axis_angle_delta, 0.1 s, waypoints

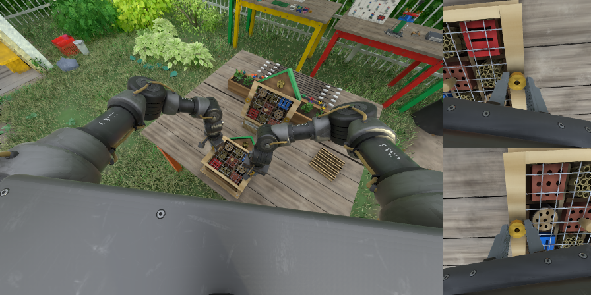R 384 -114 120, 0 0 -100, 33 95 0, 27. L 506 97 118, -1 0 -100, 73 68 0, 29. Base. Camera 114 9 847, 48 6 -88, 12 -99 0

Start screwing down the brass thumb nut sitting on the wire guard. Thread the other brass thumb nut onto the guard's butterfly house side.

right position: 0.0 0.0 -0.4; rotation: 0.22 -0.16 -0.96 0.3; gripper: 1.7
left position: 0.0 -0.1 -0.1; rotation: -0.06 -0.77 -0.63 0.7; gripper: 1.7
base: 0.0 0.0 0.0
